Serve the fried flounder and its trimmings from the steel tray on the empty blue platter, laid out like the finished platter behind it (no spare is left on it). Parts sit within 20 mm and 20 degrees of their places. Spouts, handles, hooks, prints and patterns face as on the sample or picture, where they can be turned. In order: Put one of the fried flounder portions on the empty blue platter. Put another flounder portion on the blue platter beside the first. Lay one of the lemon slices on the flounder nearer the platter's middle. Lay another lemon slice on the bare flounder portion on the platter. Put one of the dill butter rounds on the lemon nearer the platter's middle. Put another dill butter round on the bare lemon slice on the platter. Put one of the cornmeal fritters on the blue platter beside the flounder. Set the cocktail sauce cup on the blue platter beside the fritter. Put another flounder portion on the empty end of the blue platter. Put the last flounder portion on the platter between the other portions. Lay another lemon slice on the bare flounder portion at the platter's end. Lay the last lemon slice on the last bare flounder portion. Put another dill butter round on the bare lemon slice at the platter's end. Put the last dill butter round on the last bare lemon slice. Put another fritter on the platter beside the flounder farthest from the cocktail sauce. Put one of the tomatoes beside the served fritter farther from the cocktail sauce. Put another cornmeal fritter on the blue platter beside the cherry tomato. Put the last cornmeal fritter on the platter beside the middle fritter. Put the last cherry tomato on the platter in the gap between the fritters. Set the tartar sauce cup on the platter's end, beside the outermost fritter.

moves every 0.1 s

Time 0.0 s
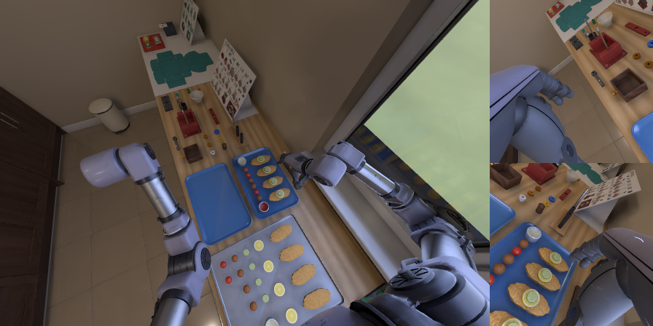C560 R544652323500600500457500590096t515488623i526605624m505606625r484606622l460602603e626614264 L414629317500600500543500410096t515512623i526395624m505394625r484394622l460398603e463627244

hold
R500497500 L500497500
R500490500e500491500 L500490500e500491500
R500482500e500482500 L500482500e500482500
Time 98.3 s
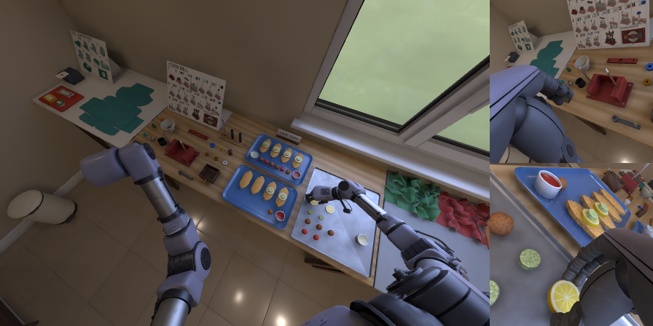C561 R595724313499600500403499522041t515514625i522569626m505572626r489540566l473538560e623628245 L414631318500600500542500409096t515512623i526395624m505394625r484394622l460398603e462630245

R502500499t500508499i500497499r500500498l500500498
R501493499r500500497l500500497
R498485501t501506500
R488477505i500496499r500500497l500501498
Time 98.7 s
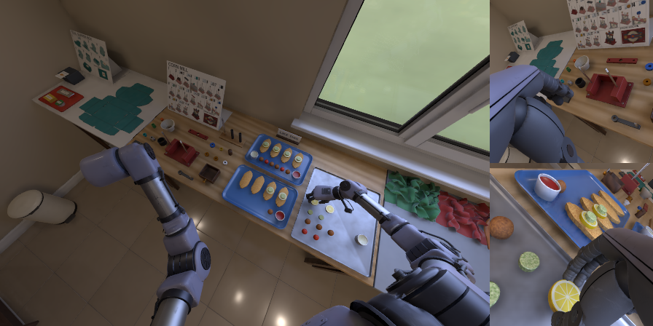C561 R595721313500600500403500522039t515517624i522570626m505571625r489540563l473538557e626625245 L414631318500600500542500409096t515512623i526395624m505394625r484394622l460398603e462630245

R476473508r500501498
R464477512
R456487516
R449494518
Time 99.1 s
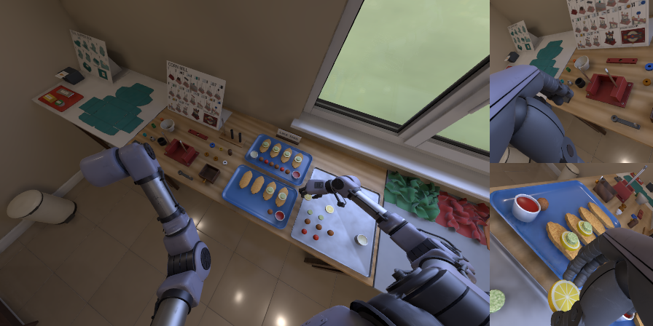C561 R580712318500600500403500522039t515516625i522569626m505571625r488541561l473539556e624628245 L414631318500600500542500409096t515512623i526395624m505394625r484394622l460398603e462630245

R449498517
R449500517
R449500518
R450500518
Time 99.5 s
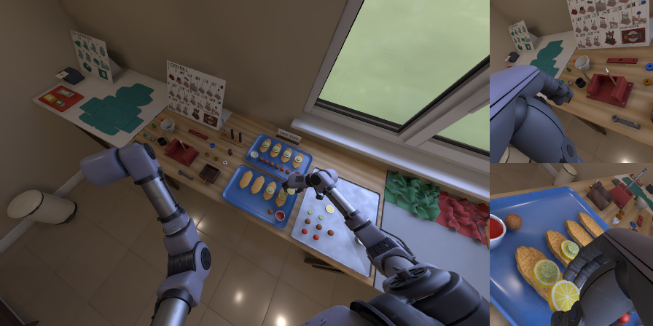C561 R559711325500600500403500522039t515516625i522569626m505571625r488541561l473539556e604642248 L414631318500600500542500409096t515512623i526395624m505394625r484394622l460398603e462630245

R449500517
R449500517
R449500517
R450500518
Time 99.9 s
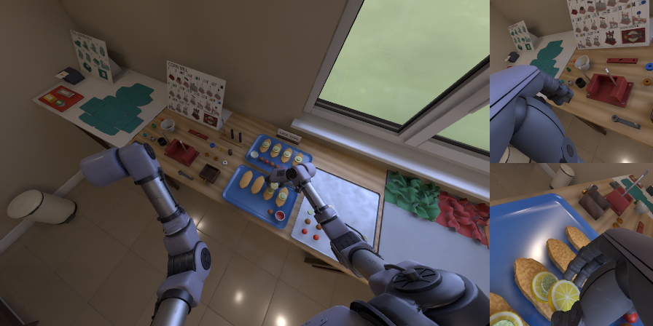C561 R537711333500600500403500522039t515516625i522569626m505571625r488541561l473539556e581650254 L414631318500600500542500409096t515512623i526395624m505394625r484394622l460398603e462630245

R450500517
R450500518
R450500517
R452503517
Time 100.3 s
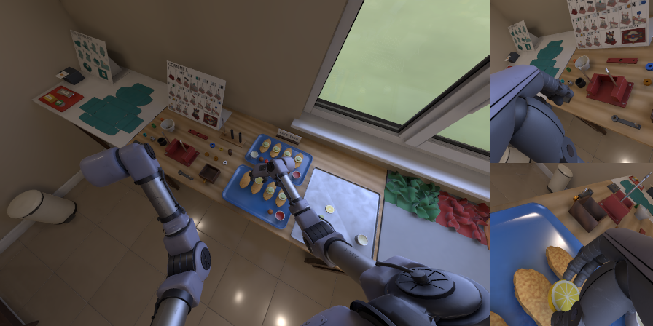C561 R515711341500600500403500522039t515516625i522569626m505571625r488541561l473539556e559649262 L414631318500600500542500409096t515512623i526395624m505394625r484394622l460398603e462630245

R456507515
R469511510
R482513506
R492513503
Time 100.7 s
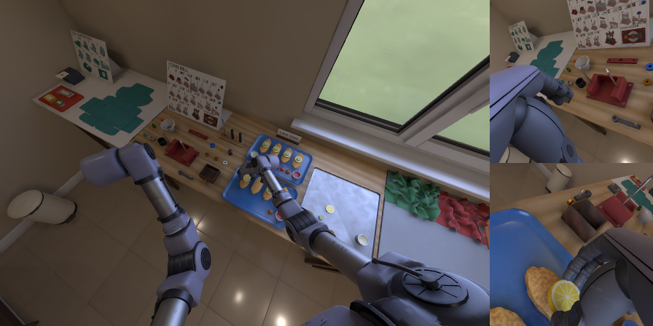C561 R501716345500600500403500522039t515516625i522569626m505571625r488541561l473539556e546644269 L414631318500600500542500409096t515512623i526395624m505394625r484394622l460398603e462630245

R497511501
R500506500
R501502500
R501500500500500500500
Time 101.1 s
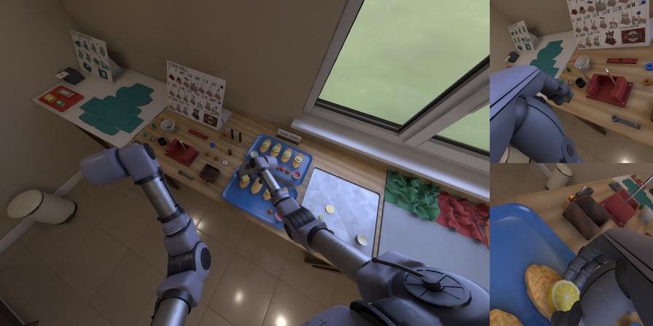C561 R500719346500600500403500522039t515516625i522569626m505571625r488541561l473539556e545643271 L414631318500600500542500409096t515512623i526395624m505394625r484394622l460398603e462630245

hold
R500500500t501504500i500498500l500500499
R500501501t500501500i500499500m500499500l500500499
Rt500499500i500501500m500501500l500500501
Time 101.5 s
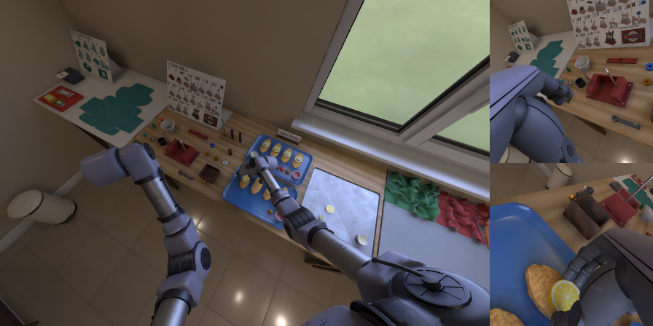C561 R500719346500600500403500522040t515516625i523570626m505571625r488541561l473539555e545643271 L414631318500600500542500409096t515512623i526395624m505394625r484394622l460398603e462630245

R500501500l500500501
Rt500499500i500501500m500502500
Rt500499500i500501500
Rt500497500i500503500m500503500
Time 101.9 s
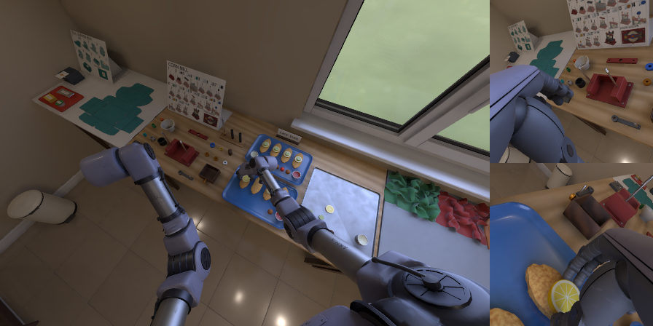C561 R500719346500600500403500522043t515514625i523571626m505573625r488541561l473539556e545643271 L414631318500600500542500409096t515512623i526395624m505394625r484394622l460398603e462630245

Rt500495500i501508500m500507500r500500501l500500501
R500498500t500492500i501512500m500511500r500499503l500499502
R502492499t500491499i501513499m500512500r500499504l500499503
R506485498
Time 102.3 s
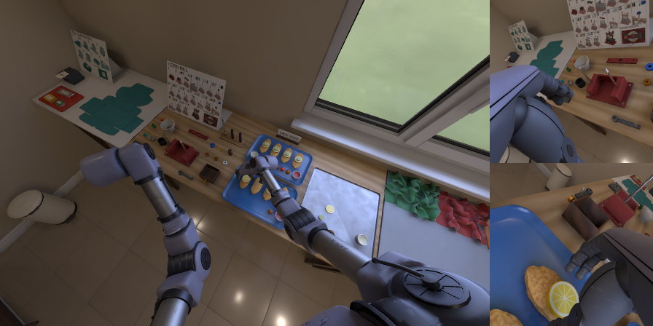C561 R501717345500600500403500522064t515506624i524585625m505585625r489540565l473538558e546644270 L414631318500600500542500409096t515512623i526395624m505394625r484394622l460398603e462630245

R520483493t500498500
R535484487t500501500i500502500r500500501
R547490481m500501500
R551495480
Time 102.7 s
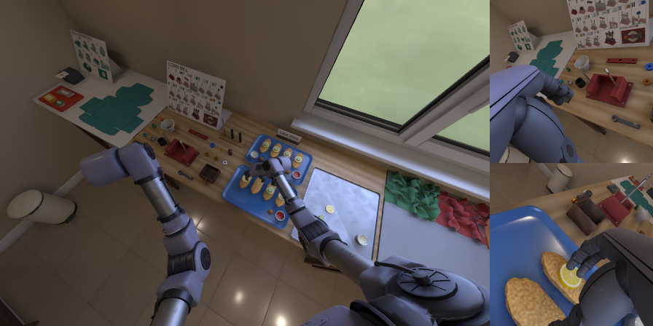C561 R516711340500600500403500522067t515506624i524588625m505588625r489540566l473538559e558649261 L414631318500600500542500409096t515512623i526395624m505394625r484394622l460398603e462630245

R553499480
R554500480
R553501480
R552501481
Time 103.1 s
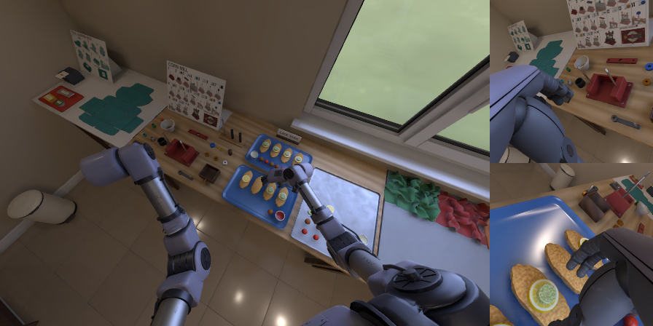C561 R539711331500600500403500522067t515506624i524588625m505588625r489540566l473538559e581650252 L414631318500600500542500409096t515512623i526395624m505394625r484394622l460398603e462630245

R553500481
R553500480
R552500480
R552500481
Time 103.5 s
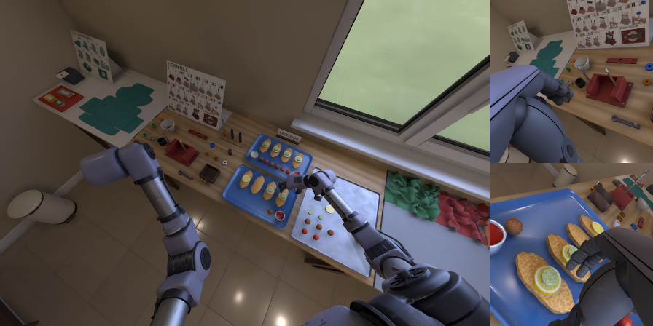C561 R562711322500600500403500522067t515506624i524588625m505588625r489540566l473538559e606642246 L414631318500600500542500409096t515512623i526395624m505394625r484394622l460398603e462630245

R553500481
R552501481
R553501480
R552501481
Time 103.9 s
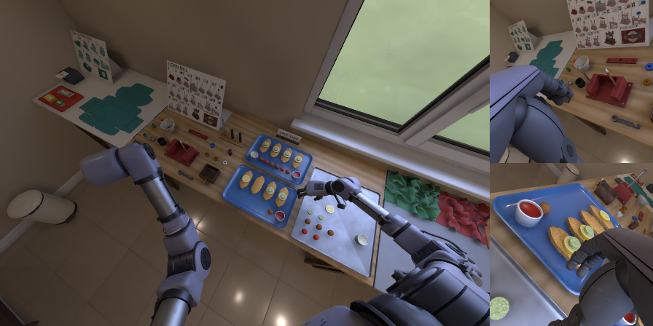C561 R585711314500600500403500522067t515506624i524588625m505588625r489540566l473538559e627624244 L414631318500600500542500409096t515512623i526395624m505394625r484394622l460398603e462630245

R552502481
R551504480
R549506481
R544506483
